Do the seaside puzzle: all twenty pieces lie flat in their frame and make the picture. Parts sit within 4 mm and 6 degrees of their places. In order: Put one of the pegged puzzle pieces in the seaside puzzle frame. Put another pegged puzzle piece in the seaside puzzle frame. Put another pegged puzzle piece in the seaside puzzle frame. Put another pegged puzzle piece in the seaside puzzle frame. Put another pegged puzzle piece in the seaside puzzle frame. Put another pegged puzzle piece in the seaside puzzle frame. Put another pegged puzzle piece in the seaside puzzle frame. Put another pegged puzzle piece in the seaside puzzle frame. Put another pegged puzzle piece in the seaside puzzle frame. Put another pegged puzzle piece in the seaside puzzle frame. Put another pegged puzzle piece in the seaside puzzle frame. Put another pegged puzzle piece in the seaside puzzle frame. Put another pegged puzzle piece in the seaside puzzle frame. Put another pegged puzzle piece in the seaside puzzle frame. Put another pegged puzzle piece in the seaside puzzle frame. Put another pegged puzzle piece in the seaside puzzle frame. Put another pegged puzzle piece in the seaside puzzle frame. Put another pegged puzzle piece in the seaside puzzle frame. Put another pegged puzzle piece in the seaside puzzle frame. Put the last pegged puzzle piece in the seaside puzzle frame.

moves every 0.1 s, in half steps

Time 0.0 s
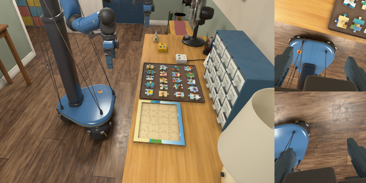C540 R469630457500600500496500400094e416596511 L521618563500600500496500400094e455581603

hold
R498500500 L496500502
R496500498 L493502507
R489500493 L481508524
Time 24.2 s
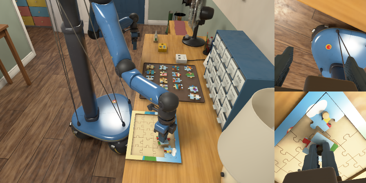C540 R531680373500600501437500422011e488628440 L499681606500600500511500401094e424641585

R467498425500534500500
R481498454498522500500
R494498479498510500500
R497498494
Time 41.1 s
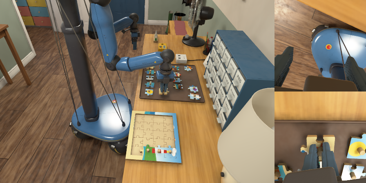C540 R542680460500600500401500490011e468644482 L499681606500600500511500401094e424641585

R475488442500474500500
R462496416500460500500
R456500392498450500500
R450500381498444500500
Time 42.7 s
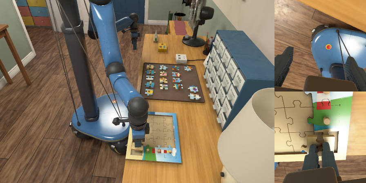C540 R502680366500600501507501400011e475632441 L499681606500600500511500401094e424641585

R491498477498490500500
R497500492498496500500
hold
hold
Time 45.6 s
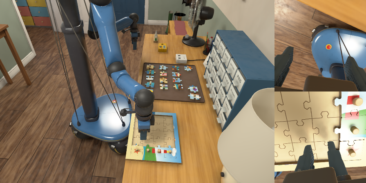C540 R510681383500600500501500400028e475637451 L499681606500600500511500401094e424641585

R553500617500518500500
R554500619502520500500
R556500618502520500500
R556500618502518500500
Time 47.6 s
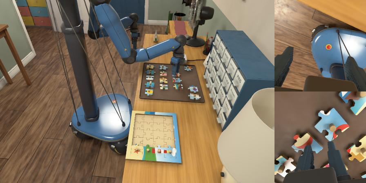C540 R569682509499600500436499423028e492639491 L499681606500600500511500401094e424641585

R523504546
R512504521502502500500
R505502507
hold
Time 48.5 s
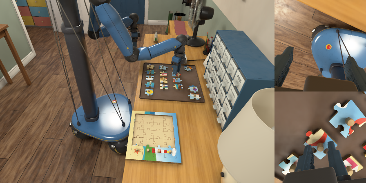C540 R571685514500600500435500424028e495637494 L499681606500600500511500401094e424641585

R500518500
R500512500
R500508500500500500472
hold
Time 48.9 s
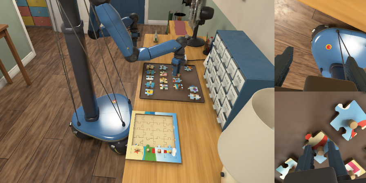C540 R571687514500600500435500424028e495637494 L499681606500600500511500401094e424641585

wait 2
R500500500
hold
R500498498
R500492498
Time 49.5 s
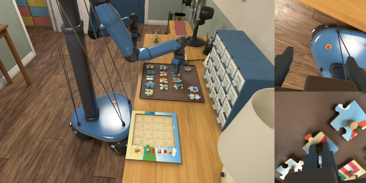C540 R572687514500600500435500424011e495637494 L499681606500600500511500401094e424641585

R500482500
R498470496
R497462488498498500500
R492474467498490500500
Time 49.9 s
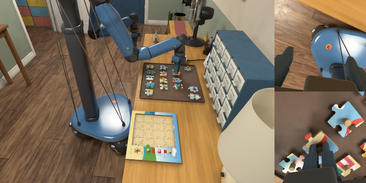C540 R571681513500600500435500424011e495637493 L499681606500600500511500401094e424641585

R488488443500480500500
R480496414500472500500
R475498390500464500500
R472500380500460500500
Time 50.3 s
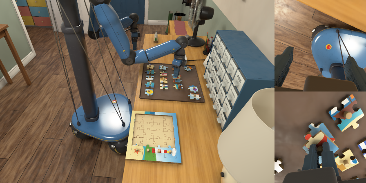C540 R568680498500600500449500414011e490640487 L499681606500600500511500401094e424641585

R470500377498460500500
R470500375498460500500
R472500374498460500500
R472502374498458500500
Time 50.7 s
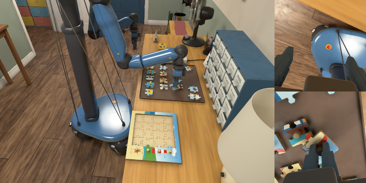C540 R561680468500600501481501402011e485641480 L499681606500600500511500401094e424641585

R471500372498458500500
R471500372498460500500
R472500374498460500500
R472500374498458500500
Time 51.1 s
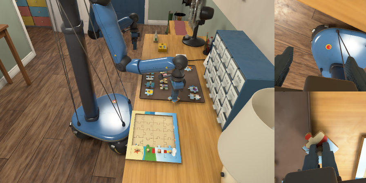C540 R555680440500600501512501401011e484641473 L499681606500600500511500401094e424641585

R473498372498458500500
R473498372498460500500
R473498372498460500500
R471500372498458500500
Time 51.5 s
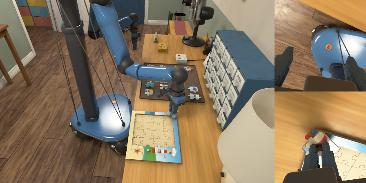C540 R549680416500600501539501408011e488637461 L499681606500600500511500401094e424641585

R472500374498458500500
R472498376498460500500
R474498380498462500500
R478498398498468500500
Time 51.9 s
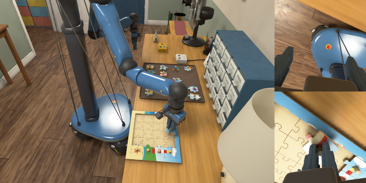C540 R542680385500600501568501427011e492630446 L499681606500600500511500401094e424641585

R483498421498474500500
R491498453498484500500
R498498478498492500500
R499498492
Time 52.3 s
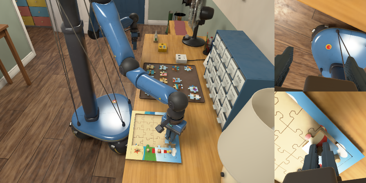C540 R540680374500600501577501436011e493625438 L499681606500600500511500401094e424641585

hold
hold
hold
R500506500
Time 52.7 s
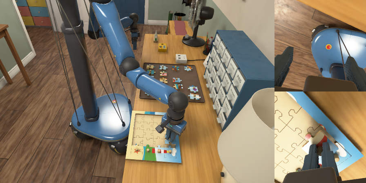C540 R540680373500600500577501437011e493625438 L499681606500600500511500401094e424641585

R500514500
R500520500
R500520500
R500518500
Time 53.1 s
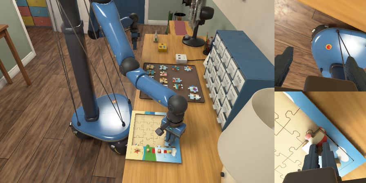C540 R540684373499600500577501437011e493625438 L499681606500600500511500401094e424641585

R500514500
R500512500
R500508500
R500504500
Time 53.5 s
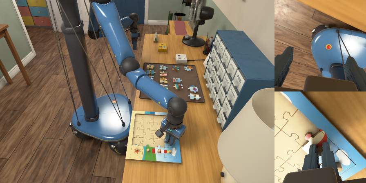C540 R540687373500600500577501437011e493624438 L499681606500600500511500401094e424641585

hold
hold
R500500500500500500517
hold
hold
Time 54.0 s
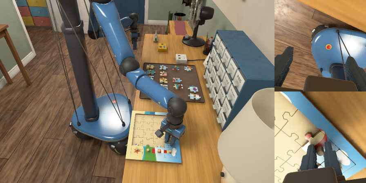C540 R540687373500600500577500437024e493625438 L499681606500600500511500401094e424641585

hold
hold
hold
R500496500
R500488500
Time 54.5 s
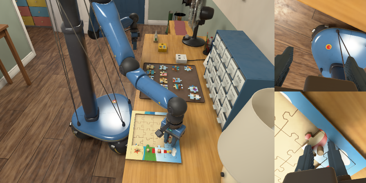C540 R540686373500600500577500437028e493625438 L499681606500600500511500401094e424641585

R500478504
R500472514
R502478536
R505490564
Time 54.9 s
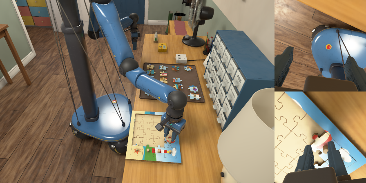C540 R540681379500600500577500436028e492627441 L499681606500600500511500401094e424641585

R506498592
R507500614
R508500626
R510500628
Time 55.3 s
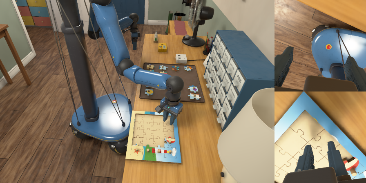C540 R542681404500600499577500437028e487636457 L499681606500600500511500401094e424641585

R510500628
R509502630502502500500
R509502632
R509502630
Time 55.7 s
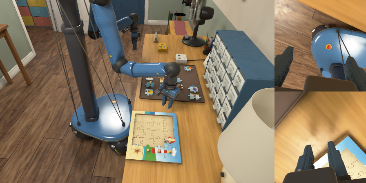C540 R544681432500600499577500436028e479642472 L499681606500600500511500401094e424641585

R509500630
R509500630
R511502630
R511502630502502500500
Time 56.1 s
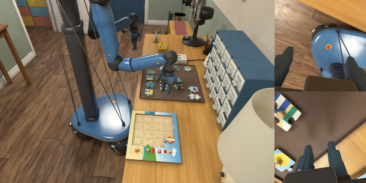C540 R546681461500600499577500436028e472644481 L499681606500600500511500401094e424641585

R511500630
R511500630
R511500630
R511500632
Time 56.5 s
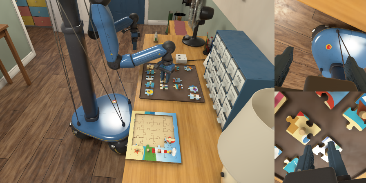C540 R548681489500600499576500435028e471644485 L499681606500600500511500401094e424641585

R511500632502502500500
R509502630
R511500630
R510500628
